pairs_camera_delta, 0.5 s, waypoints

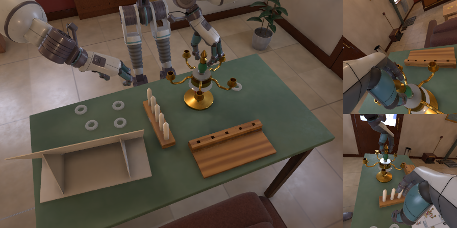R -209 -135 968, 7 32 94, 98 15 -12, 53, tips 22 21 153, 34 94 155, 9 95 155. L 135 -228 1052, -1 62 78, -87 -38 29, 37, tips 21 -29 153, 33 -87 154, 9 -87 155. Base. Camera 941, 0 -62 -79

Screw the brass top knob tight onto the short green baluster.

R: position x=+0 y=+0 z=-1 rotation rx=-0.1 ry=+0.1 rz=+0.0 grip=+1 thumb thumb_x=+0 thumb_y=-1 thumb_z=+0 middle middle_x=+0 middle_y=+1 middle_z=+0 | L: position x=-1 y=-1 z=+0 rotation rx=+0.7 ry=-13.9 rz=-18.7 grip=-1 thumb thumb_x=+0 thumb_y=+0 thumb_z=+0 middle middle_x=+0 middle_y=+0 middle_z=+0 | base forward=+0 left=+0 turn_left=+0.0
